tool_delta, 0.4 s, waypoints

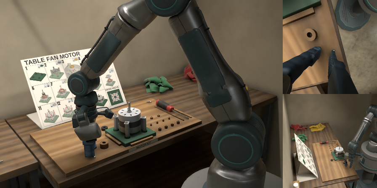R -184 546 918, -1 100 0, 3 0 -100, 26. Base. Camera 579, -1 35 94, 100 2 0

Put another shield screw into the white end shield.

R526506503501500443500 B500500500
